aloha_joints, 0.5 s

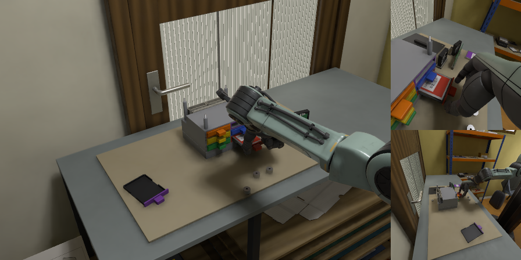R joints -23 18 75 -40 -83 108, 669 102 53, 33 8 -94, 24 -97 0, 33, tips 20 20 148, 20 92 150, 8 52 90, -13 48 80. Torso joints 828. Base. Camera -113 491 654, 82 -22 -53, -29 -95 -6
[-0.402, 0.317, 1.316, -0.696, -1.443, 1.877, 0.29, 0.020, 0.020, 0.148, 0.020, 0.092, 0.150, 0.008, 0.052, 0.090, -0.013, 0.048, 0.080, 0.828, 0.000, 0.000, 0.000]

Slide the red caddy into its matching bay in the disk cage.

[-0.396, 0.374, 1.230, -0.697, -1.418, 1.890, 0.01, 0.021, 0.046, 0.144, 0.022, 0.065, 0.145, 0.008, 0.052, 0.086, -0.013, 0.049, 0.077, 0.828, 0.000, 0.000, 0.000]
